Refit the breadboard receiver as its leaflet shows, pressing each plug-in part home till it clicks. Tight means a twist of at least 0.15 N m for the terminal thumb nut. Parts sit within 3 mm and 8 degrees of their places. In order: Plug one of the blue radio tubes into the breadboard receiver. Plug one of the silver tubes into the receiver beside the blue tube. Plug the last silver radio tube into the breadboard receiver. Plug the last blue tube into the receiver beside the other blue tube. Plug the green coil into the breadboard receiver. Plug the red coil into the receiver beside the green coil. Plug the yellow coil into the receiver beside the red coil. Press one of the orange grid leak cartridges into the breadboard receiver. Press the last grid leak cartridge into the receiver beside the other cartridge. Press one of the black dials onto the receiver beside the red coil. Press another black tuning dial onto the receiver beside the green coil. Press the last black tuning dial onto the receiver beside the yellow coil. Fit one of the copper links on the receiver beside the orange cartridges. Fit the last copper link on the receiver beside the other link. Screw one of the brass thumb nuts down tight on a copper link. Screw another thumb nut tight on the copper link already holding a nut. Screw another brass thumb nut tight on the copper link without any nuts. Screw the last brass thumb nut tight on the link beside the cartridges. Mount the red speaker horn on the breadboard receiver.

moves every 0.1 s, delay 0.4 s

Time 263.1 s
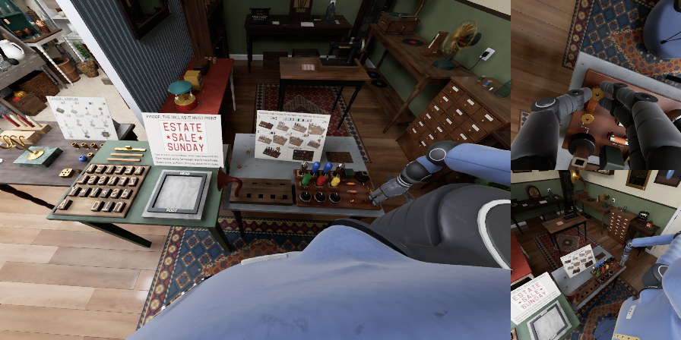C554 R661698351499600500401499485012t500482676i515516678m485516678e696556264 E480554

R499500499500550500500e499510494
R499500499500549499500e499512493
R499500499500550499500e498514495
R499500499500550500500
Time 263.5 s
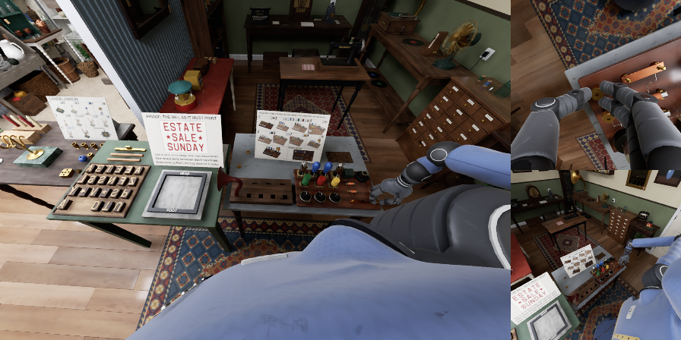C554 R661698350500600500417499555012t500482676i515516678m485516678e695561260 E480554

R499500499500550500500e498512495
R499500499500550500500
R499500499500550500500e498512495
R499500499500550500500e497515496
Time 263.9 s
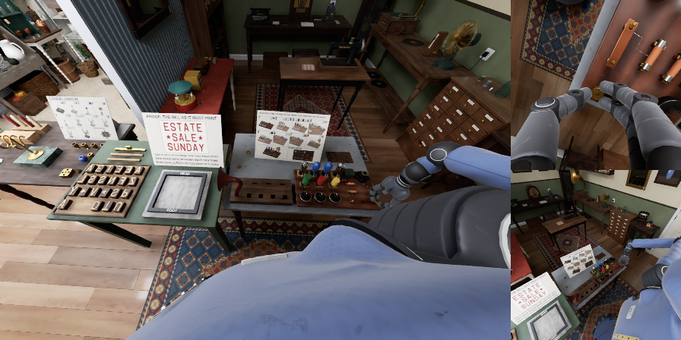C554 R661698350500600500475500597012t500482676i515516678m485516678e695566258 E480554

R499500499500550500500
R499500499500539500500e498509498
R500500499499520500500
hold
